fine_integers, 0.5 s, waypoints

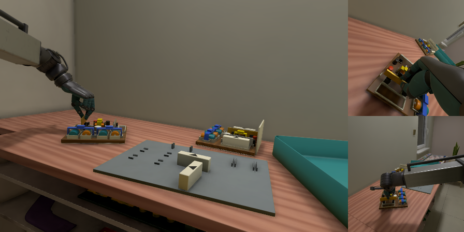R 801 -68 70, 1 -4 -100, 26 -96 4, 0, tips 15 41 121, 24 53 121, 7 54 123, -8 28 65, -16 31 56. Base. Camera -6 -466 244, 98 7 -18, 8 -99 6
80058,-6805,6970,30724,4092,103,0,1521,4075,12067,2385,5303,12067,669,5358,12253,-792,2826,6483,-1644,3060,5612,0,0,0

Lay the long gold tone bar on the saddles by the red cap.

80138,-6891,5750,30959,3614,120,0,2102,7732,9584,1827,3311,11093,375,3163,10857,-808,2842,6306,-1601,3056,5693,0,-11,1
